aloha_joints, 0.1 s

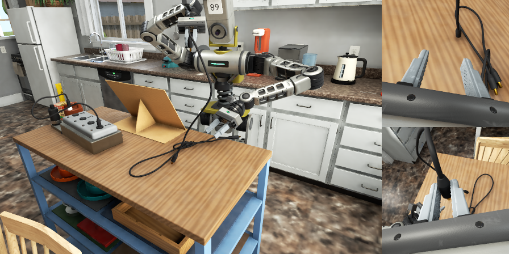R joints 126 20 -78 96 -98 83 61, 469 17 1373, 74 27 -61, 34 -94 0, 17. L joints 87 58 -108 120 -161 31 71, 510 128 1020, 72 -47 -50, -55 -83 0, 50. Torso joints 475. Base. Camera 1382 473 1471, -81 -41 -41, -44 90 -3
[1.514, 1.014, -1.882, 2.097, -2.809, 0.544, 1.241, 0.46, 2.203, 0.355, -1.362, 1.674, -1.714, 1.451, 1.063, 0.15, 0.475, 0.000, 0.000, 0.000]

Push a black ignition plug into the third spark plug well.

[1.515, 1.014, -1.882, 2.097, -2.809, 0.544, 1.241, 0.46, 2.203, 0.356, -1.362, 1.675, -1.716, 1.450, 1.064, 0.00, 0.475, 0.000, 0.000, 0.000]
